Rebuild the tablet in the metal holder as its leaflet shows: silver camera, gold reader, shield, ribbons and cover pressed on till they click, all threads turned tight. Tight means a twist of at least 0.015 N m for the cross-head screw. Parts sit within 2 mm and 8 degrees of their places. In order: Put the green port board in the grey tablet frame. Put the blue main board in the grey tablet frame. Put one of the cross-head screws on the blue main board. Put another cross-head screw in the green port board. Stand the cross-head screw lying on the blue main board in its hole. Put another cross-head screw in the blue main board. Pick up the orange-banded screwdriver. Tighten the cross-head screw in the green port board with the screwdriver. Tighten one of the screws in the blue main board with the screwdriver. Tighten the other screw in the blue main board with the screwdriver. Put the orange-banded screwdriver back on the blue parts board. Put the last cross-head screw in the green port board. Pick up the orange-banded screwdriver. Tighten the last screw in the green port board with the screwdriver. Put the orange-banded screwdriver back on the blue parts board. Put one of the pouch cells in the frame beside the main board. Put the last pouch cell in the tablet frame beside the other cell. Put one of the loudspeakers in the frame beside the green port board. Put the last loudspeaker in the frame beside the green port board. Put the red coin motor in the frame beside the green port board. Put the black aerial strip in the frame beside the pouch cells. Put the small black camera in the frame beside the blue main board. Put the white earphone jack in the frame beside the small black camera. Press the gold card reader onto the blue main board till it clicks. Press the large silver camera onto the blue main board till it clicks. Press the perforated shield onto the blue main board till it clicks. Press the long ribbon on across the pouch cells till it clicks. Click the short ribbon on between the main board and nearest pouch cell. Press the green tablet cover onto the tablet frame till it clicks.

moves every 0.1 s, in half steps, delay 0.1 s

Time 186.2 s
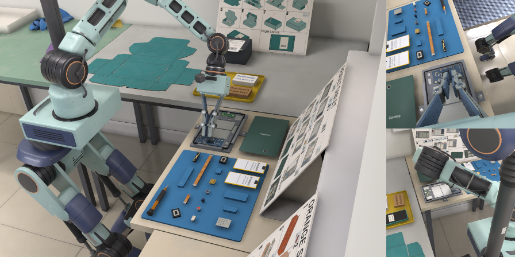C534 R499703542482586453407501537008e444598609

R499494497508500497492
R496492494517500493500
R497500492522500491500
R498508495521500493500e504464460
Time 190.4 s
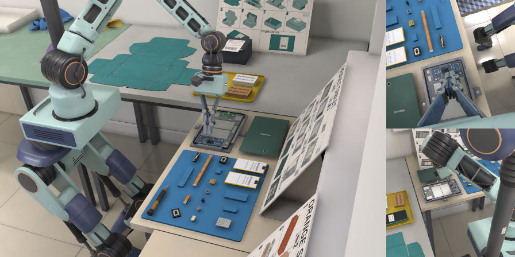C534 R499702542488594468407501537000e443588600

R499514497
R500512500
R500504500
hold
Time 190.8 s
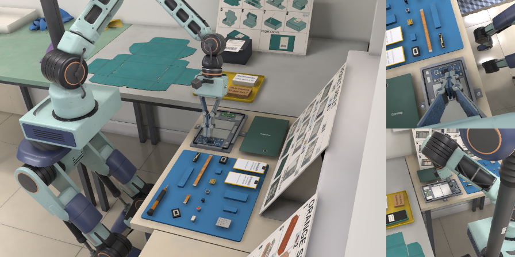C534 R499704542488594468407501537000e444589600

hold
R500502500
R500506500
R500506500
R502504501
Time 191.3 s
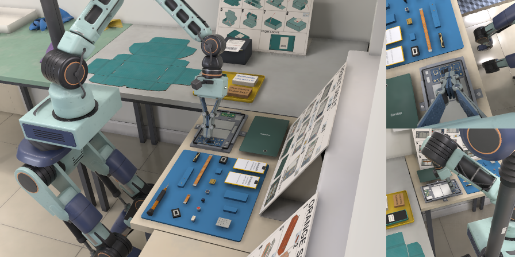C534 R499704542488594468407501537000e445589600

R502502505
R503502508
R504500511
R504500511
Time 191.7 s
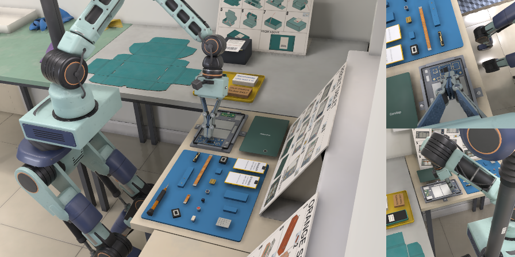C534 R500705543488594468407501537000e444590601

R503500508
R502500505
hold
R501500503
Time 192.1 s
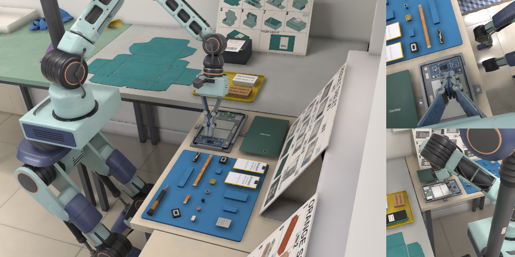C534 R500705544488594468407501537000e444590601

R503500504
R503500504
hold
hold
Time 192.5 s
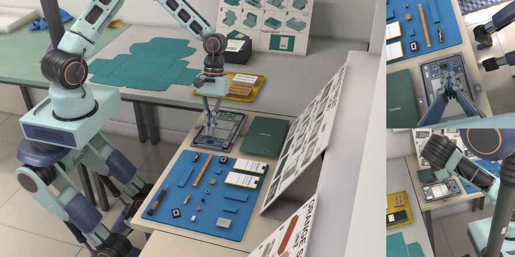C534 R501705545488594468407501537000e444590601

R499494497
R496488494
R494486488
R493488483
R495492487
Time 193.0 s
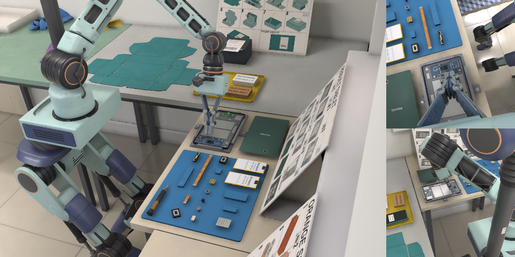C534 R500702543488594468407501537000e443588600

hold
hold
hold
R501492503503500499500
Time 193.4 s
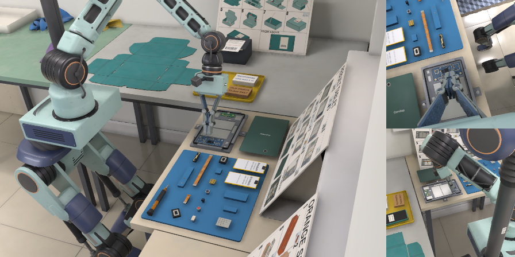C534 R499702542488594468407501537000e443588600

R502488505508502497500
R505500509513504495500
R506514514517506493500
R504518511514506494500
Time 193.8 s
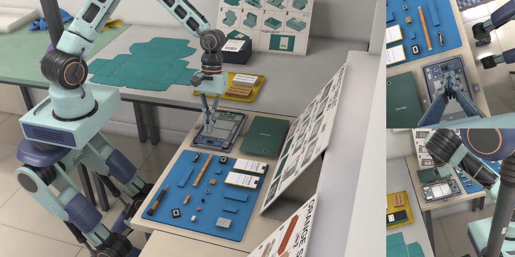C534 R500702544491597477408501540000e443584595

R500516504509504495500
R502510501
R499504502
hold
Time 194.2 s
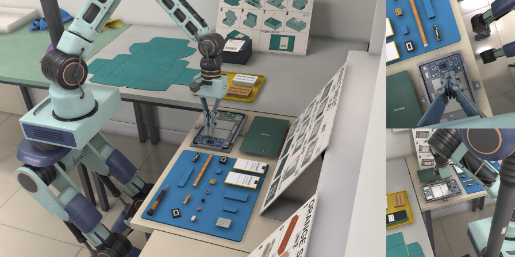C534 R500704545492598481409501541000e444584593

hold
R500500500502500501510
hold
hold
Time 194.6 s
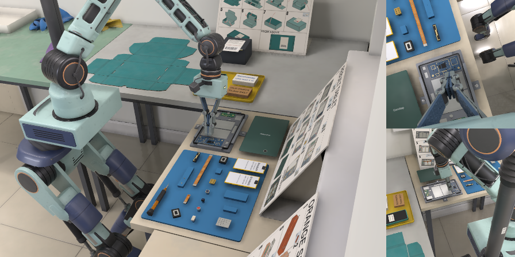C534 R500704545492598481409500541007e444583593

hold
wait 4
R500500500500500500503
hold
hold
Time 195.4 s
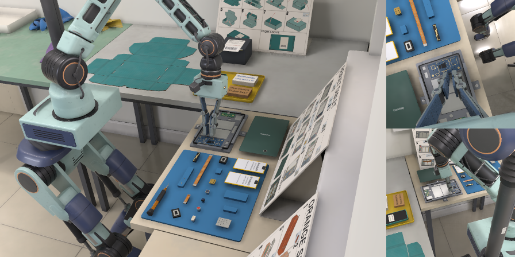C534 R500704545492598481409500541013e444583593

R500500500500500500494
hold
hold
hold
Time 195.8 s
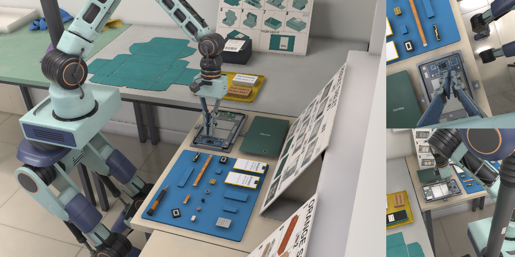C534 R500704545492598481409500541005e444583593

hold
R500500500500500500506
hold
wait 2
R500500500500500500497
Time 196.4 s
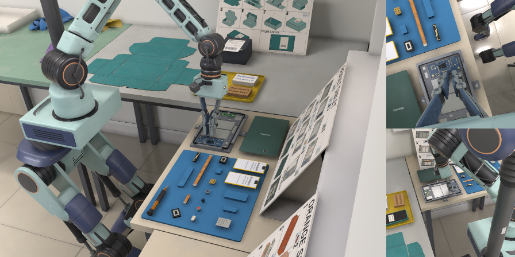C534 R500704545492598481409500541011e444583593

hold
hold
hold
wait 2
R500500500497500501500
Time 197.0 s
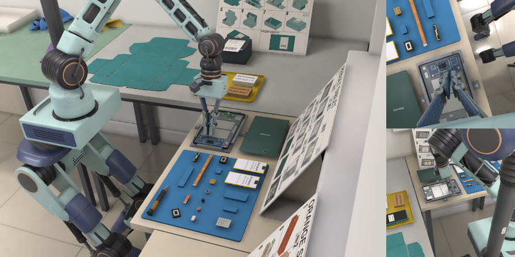C534 R500704545492598481409500541005e444583593

hold
R500504500497500501500
R501508498
R500508500
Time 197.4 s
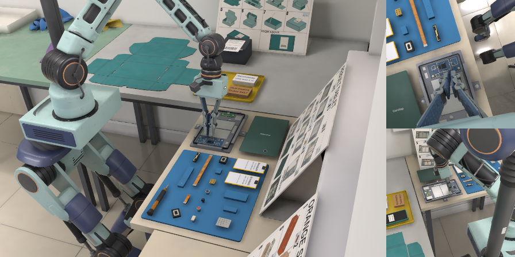C534 R500705545491598480409501541005e445585594

R500506500
R500504500
R500504500
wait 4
R500502500
hold
hold
hold
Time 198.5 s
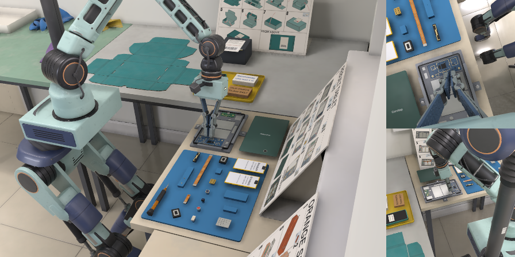C534 R500705545491598480409501541004e445585594

R500500500
R500498500
hold
R500496500
R500492500
R500492500
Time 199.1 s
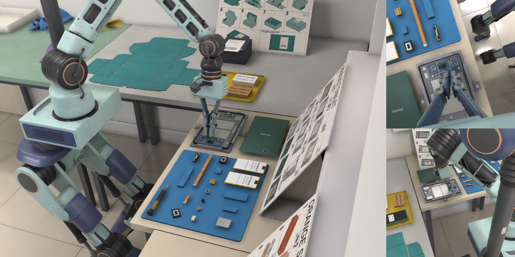C534 R500704545491598480409501541004e445584594

hold
R500498500
hold
hold
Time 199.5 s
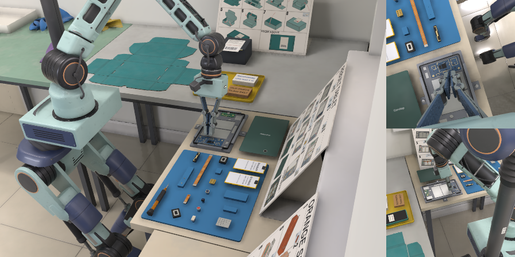C534 R500704545491598480409501541004e444584594

R502496501497482501500
R504490500492464503500e483494512
R504488500490452502500e478492514
R505492498490446502500
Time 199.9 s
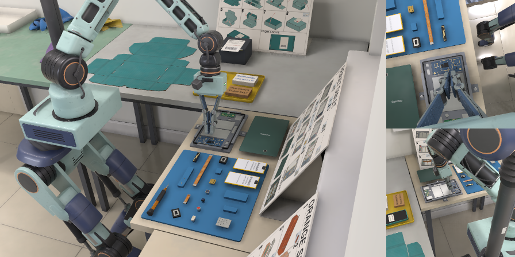C534 R501702545496596474402501519004e441582596

R506492496488444501500
R508492497488444501500
R508494497489446499500
R509496495490446497500
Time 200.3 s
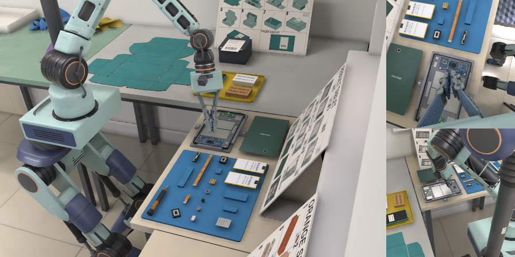C534 R503700544508594466403500477004e435578595

R506496496488444497500
R506496496489444495500
R506498496492444494500
R506500496494446495500
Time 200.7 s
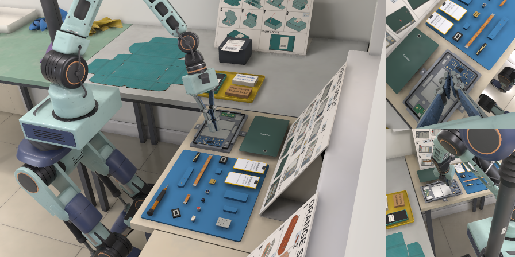C534 R504700543527590466421500438004e431572590

R506500496499448502500
R507500495508452511500
R509500491514458518500
R511498492515464525500e524488400
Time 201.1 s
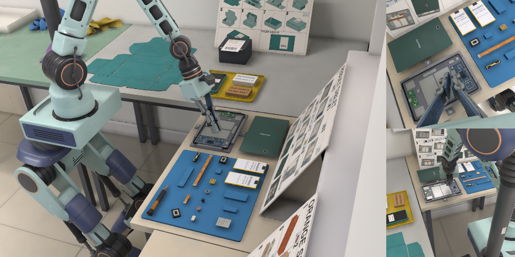C534 R506700542531593481448499414004e432565570

R513498495516460528500e528500420
R512502497514454527500e532508433
R509502495507450521500e527510444
R508502497504446511500e516508454
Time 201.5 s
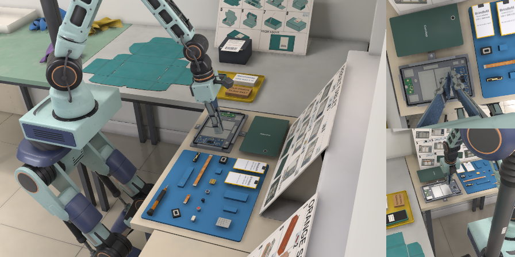C534 R508700540516599496480499402004e438567556

R505502498502446496500
R504500497502448483500
R501500498505454476500
R499500497508462475500
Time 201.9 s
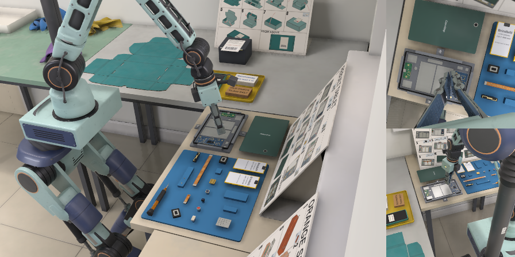C534 R509700540526597505519500402004e436565545

R497500496508466475500e472496420
R498500495508470475500
R500500496509474478500e473512400
R500500496510476478500
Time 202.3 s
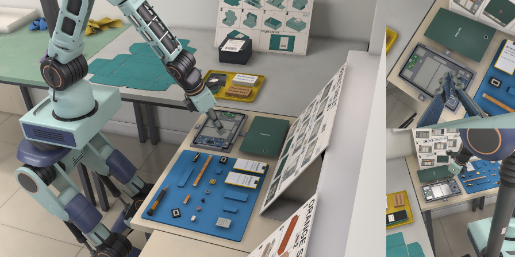C534 R509700539540590517540499409005e430566526

R499502497513474477500e464538373
R499500493516470477500
R501500494517468475500
R503500490519462474500
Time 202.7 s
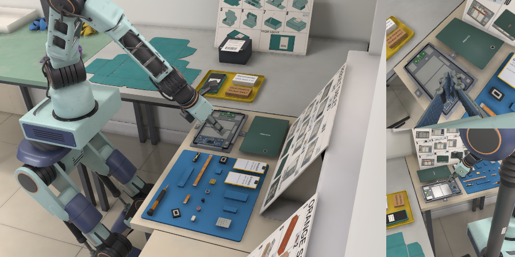C534 R508701538549580535559499419005e421577498

R503504488523456476500
R505508489519450483500
R504510491514448489500
R504512495510452494500
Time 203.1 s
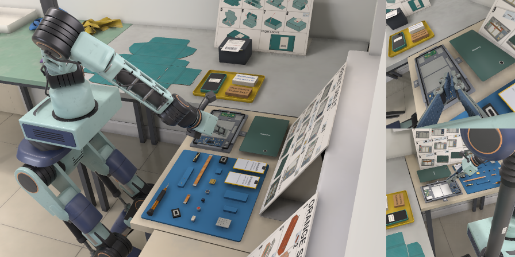C534 R509702536541567562584499446005e421592483

R503514495506462496500e546538493
R501510498503478499500
R500504500500492500500
hold
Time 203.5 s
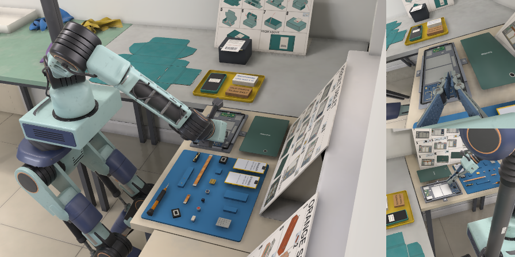C534 R510704535529564571593499463005e427598482

hold
R500500500500500500500
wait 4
R499500524
R499500544
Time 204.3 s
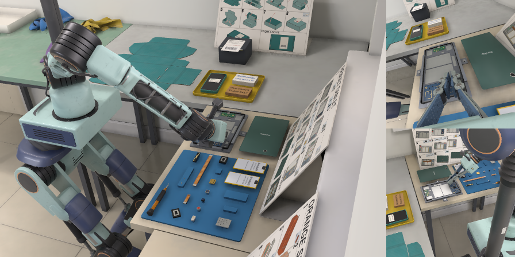C534 R510704535529564571593499463005e427597482

R499504535
R499508511
R500508500
R500506500
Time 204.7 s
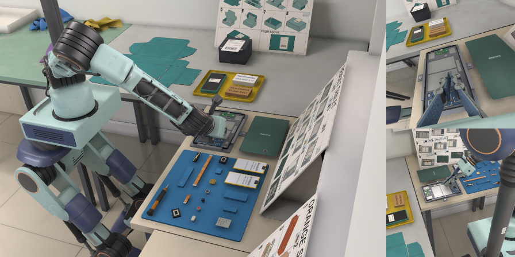C534 R509705541529564571593499463005e428598483

R500506500
R500506500
hold
hold
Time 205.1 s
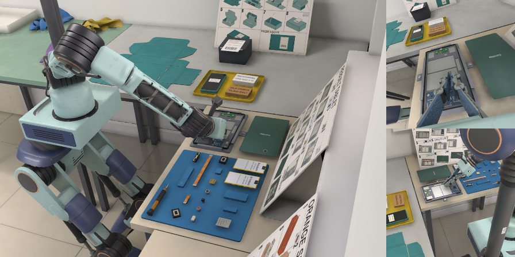C534 R509706541529564571593499463002e429599482

R501504498
hold
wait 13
R499500497
R499494497
